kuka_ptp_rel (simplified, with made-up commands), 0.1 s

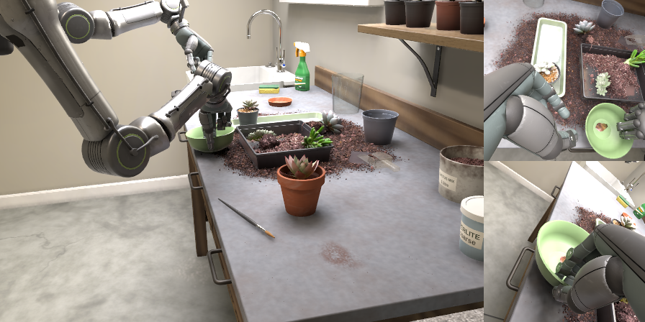R joints 18 6 95 31 -79 -37, 634 -172 44, 4 3 -100, 71 71 6, 0, tips 18 45 148, 28 63 149, 8 63 148, -11 48 72, -25 48 65. L joints 63 5 40 45 -87 12, 774 7 217, -55 -44 -71, -83 37 42, 9, tips 18 -37 148, 19 -75 149, 8 -52 88, -12 -48 78, -25 -47 71. Torso joints 901. Camera -209 -1045 451, 70 62 -36, 66 -75 -4

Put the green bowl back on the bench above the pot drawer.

R: PTP_REL {A1 -0.60, A2 0.54, A3 0.99, A4 1.70, A5 1.15, A6 -0.05}
R: SET_ring({ring_x -0.9, ring_y 0.5, ring_z -1.8})
R: SET_little({little_x -0.2, little_y 0.6, little_z -1.4})
L: GRIP(8.7)
